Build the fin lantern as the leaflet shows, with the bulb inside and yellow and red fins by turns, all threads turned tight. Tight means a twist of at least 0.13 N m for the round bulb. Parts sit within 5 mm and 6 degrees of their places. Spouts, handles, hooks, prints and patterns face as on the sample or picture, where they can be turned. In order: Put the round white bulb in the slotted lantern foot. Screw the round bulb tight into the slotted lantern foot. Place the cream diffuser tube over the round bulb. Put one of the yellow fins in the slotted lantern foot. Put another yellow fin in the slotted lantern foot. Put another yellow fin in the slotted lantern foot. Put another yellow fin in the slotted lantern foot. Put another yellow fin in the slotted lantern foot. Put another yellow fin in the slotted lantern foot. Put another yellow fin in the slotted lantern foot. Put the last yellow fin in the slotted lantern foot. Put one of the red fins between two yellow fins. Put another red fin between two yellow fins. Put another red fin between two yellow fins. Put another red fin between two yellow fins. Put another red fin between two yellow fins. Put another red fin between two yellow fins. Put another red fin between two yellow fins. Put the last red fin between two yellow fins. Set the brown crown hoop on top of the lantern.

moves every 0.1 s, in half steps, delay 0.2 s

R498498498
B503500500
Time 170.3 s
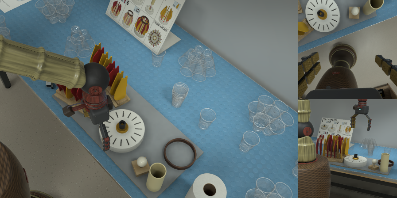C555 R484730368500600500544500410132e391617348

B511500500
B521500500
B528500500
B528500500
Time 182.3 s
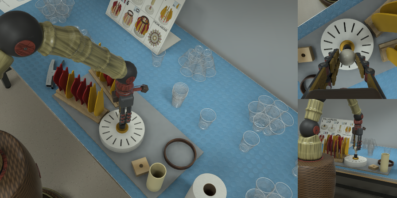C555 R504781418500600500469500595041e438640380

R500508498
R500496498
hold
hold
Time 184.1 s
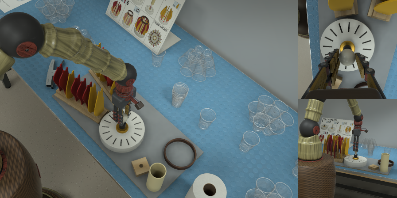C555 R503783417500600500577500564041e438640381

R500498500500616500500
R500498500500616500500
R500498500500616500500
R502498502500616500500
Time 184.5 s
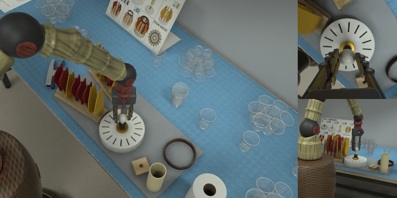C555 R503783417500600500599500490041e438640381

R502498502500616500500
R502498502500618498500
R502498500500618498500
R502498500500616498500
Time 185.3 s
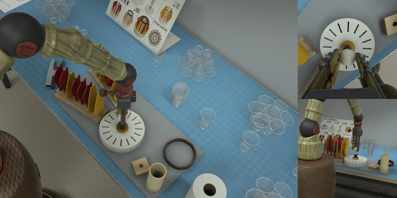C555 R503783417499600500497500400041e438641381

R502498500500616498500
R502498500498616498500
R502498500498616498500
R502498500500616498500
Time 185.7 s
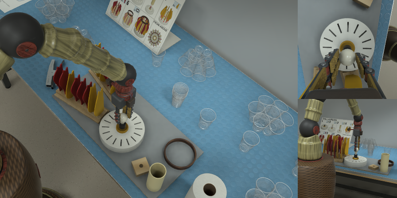C555 R503783418500600500420500440041e438641381

R502498498500616498500
R502496498500616498500
R502496498500614498500
R502496498500606498500
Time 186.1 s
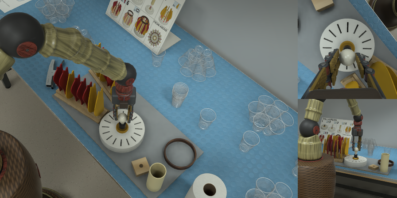C555 R503783418500600499400500505041e438641381

R502496498500584498500
R502496498500558498500
R500496498500530498500
hold
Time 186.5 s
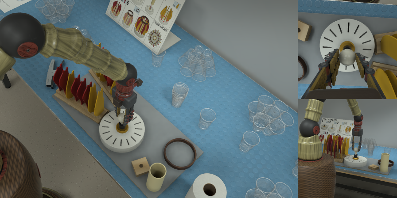C555 R503783418499600500430500572041e439641381

hold
R500496498500500498511
hold
hold
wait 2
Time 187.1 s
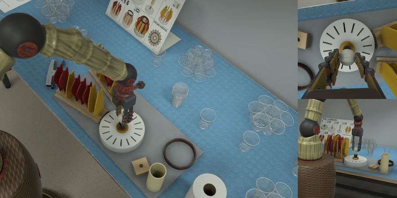C555 R503783418499600500437500577041e438641381

R500498498
R499498496500496500500
R499498496500480500500
R499496496500456500500
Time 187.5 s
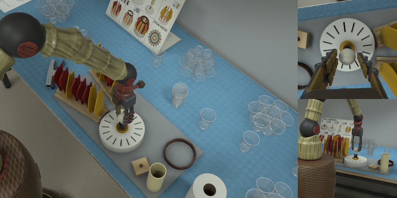C555 R504783418500600500437500577052e438641381

R497496497500426500500
R498496498500402500500
R498498498500390500500
R500498498500386502500
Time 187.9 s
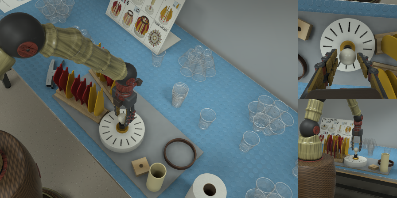C555 R504783418500600499413500549052e438641381

R499498496500386502500
R499496496502386502500
R499496496502386500500
R499496496500386500500
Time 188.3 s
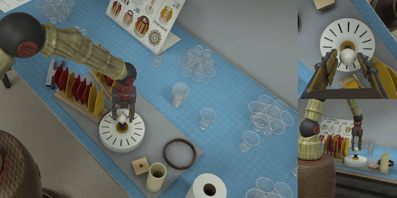C555 R504783418500600499401500483052e438641381

R499498496500386500500
R500498498500386502500
R500496498500386502500
R500496498500386500500
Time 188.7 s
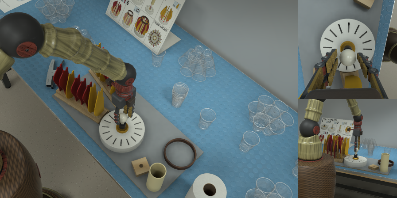C555 R504783418500600500451500413052e438641381

R497496497502386500500
R497498497502386500500
R499496496500386500500
R500496498500386500500
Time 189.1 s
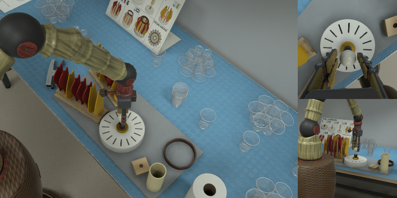C555 R504783418500600500518500402052e438641381

R500496498500386500500
R500498498500386500500
R499498496500384500500
R500496498500384502500
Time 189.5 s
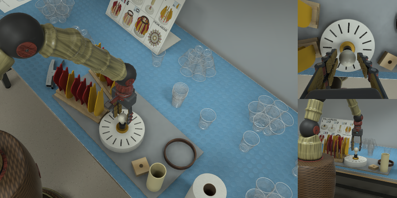C555 R504783418500600500583500444052e438641381

R499496496500386502500
R500496498500386500500
R497498497502386500500
R498496498502386500500
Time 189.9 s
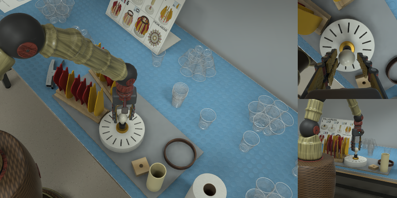C555 R504783418499600500596501529052e438641381

R497496497500386500500
R500496498500386500500
R500498498500388500500
R500498498500394502500
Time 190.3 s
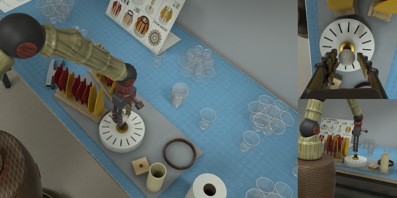C555 R504783418500600500555500583052e438641381

R499496496500414500500
R499496496502438500500
R497496497502468500500
hold
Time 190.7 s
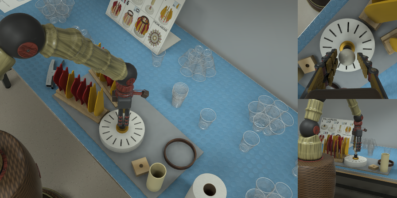C555 R504783418500600499487501599052e438641381

R500496498
R500496498500500500500
hold
R500498498500500500486
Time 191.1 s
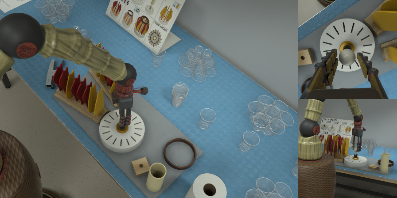C555 R504783418500600500473500596052e438641381

hold
hold
hold
hold
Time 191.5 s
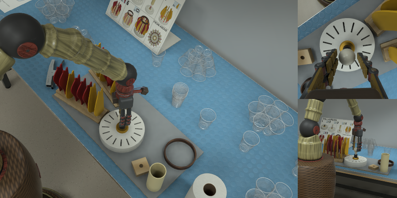C555 R504783418500600500473500596052e438641381

hold
hold
R498496498
R498496498500514500500
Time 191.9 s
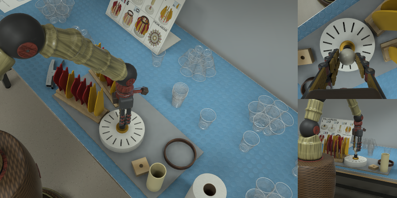C555 R504783418500600500473500596041e438641381

R498496498500536500500
R498496498500566500500
R498496498500592500500
R498496498500608500500
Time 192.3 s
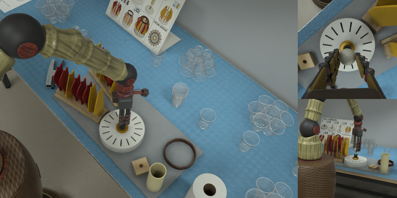C555 R504783418500600500495500600041e438641381

R498496498500614500500
R498496500500616500500
R498496500500616500500
R498496502500616500500
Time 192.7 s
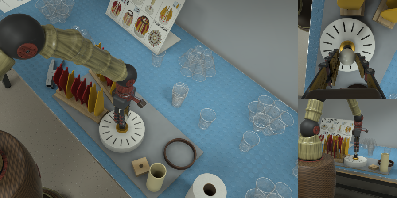C555 R504783417500600500565500576041e438641381

R498496502500616500500
R498496502500616500500
R500496502500616500500
R501496504500616500500
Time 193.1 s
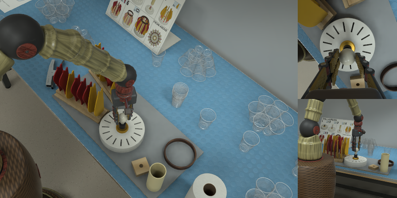C555 R503783417500600500600500507041e438641381

R501496504500616500500
R503496503500616498500
R503496503500616498500
R504496501500614498500
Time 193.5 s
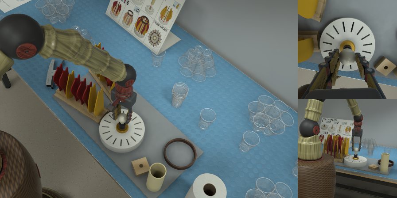C555 R503784417500600500575500434041e438642381

R504496501500614498500
R504496501500616498500
R504496501499616496500
R504496499499616496500
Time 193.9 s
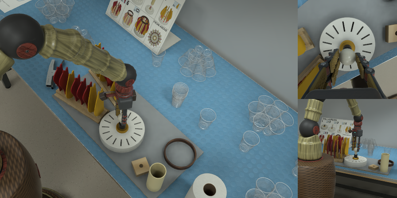C555 R503784417499600500516500401041e438642381

R504496499500616498500
R504496499500616498500
R503496497498616498500
R503496497498614498500
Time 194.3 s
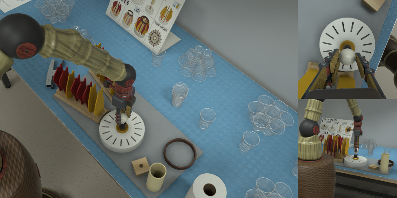C555 R503784418500600500440500420041e438642381

R503496497500614498500
R503496495500616498500
R501496496500616498500
R501496496500614500500
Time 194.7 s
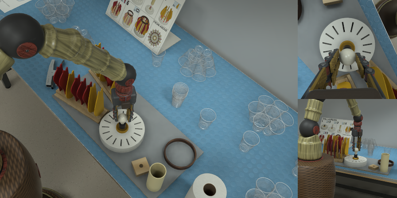C555 R503784418500600500400500495041e438642381

R501496496500612498500
R499496496498596498500
R499496496498570500500
R499496496500540500500
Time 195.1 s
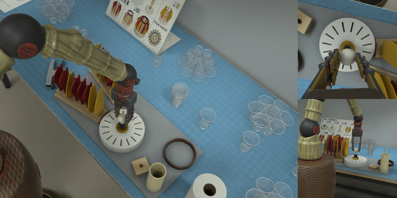C555 R504784418500600500424500565041e438642381

R499496496500518498500
hold
hold
hold
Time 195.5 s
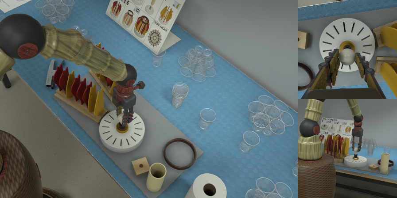C555 R504784418500600500437500578041e438642381

R499496496500498500511
hold
hold
hold
hold
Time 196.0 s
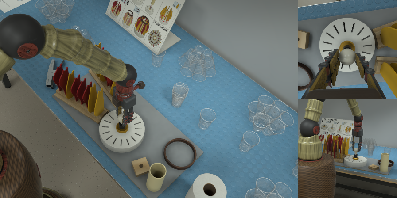C555 R504784418500600500437500577041e438642381

hold
hold
hold
R498496498500490500500
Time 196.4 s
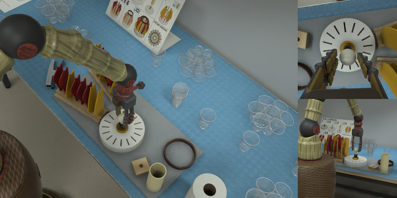C555 R504784418500600500437500577052e438642381

R498496498500470500500
R500496498500440500500
R500498498500412500500
R499498496500394500500
R499498496500388500500
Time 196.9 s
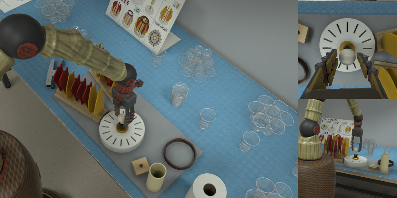C555 R504784418500600500418500557052e438642381

R499496496500386500500
R500496498500386500500
R498496498500386502500
R497496497500386502500
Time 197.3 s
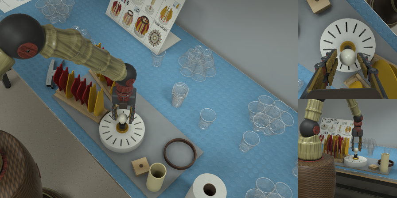C555 R504784418500600499400500493052e438642381

R499496496502386502500
R499496496502386500500
R499498496500386500500
R500498498500386500500
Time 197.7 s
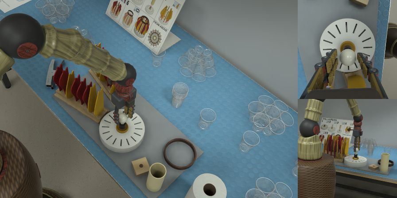C555 R504784418500600500435500424052e438642381

R500498498500386500500
R500496498500386500500
R497496497500384500500
R500496498500384502500
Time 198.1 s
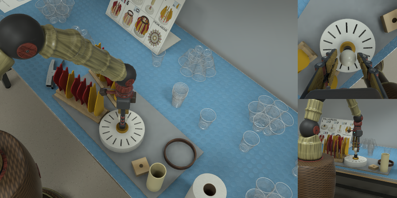C555 R504784418501600500518500402052e438642381

R500496498500386502500
R500496498500386500500
R499496496502386500500
R497496497502386500500
